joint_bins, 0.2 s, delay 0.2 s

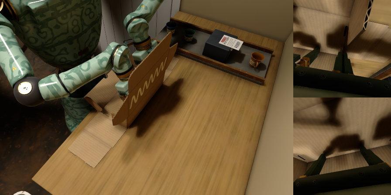R joints 75 17 -76 97 76 -106 100, 554 -27 18, 43 6 -90, -13 99 0, 100. L joints 113 26 -117 113 90 -81 125, 507 105 45, 39 4 -92, -12 99 0, 3. Torso joints 268. Base. Camera 882 -354 669, -40 44 -81, 74 67 0

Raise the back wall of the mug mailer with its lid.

137 140 130 157 144 107 149 220 127 129 127 129 126 128 129 8 128 128 128 128
